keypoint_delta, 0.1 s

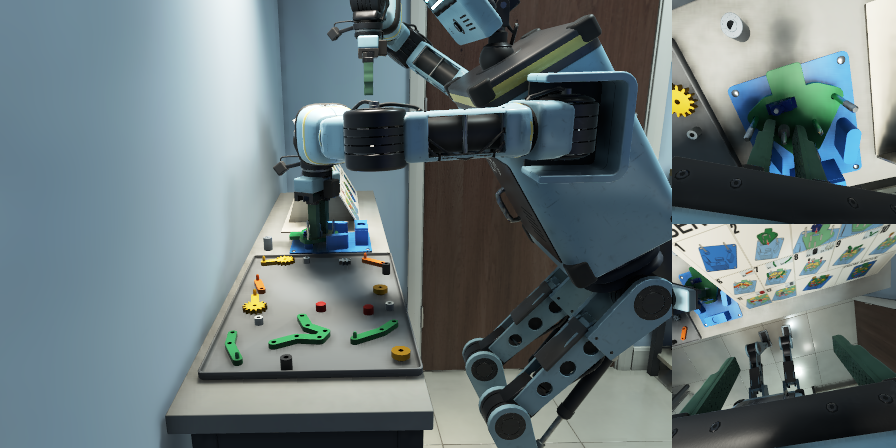R 78 36 1352, 0 100 0, 5 0 100, 110. L -45 322 1121, 0 100 0, 51 0 86, 22. Base. Camera 1181, -1 27 96, 100 3 0

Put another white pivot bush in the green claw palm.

L500480500500499500500499500 B500500500
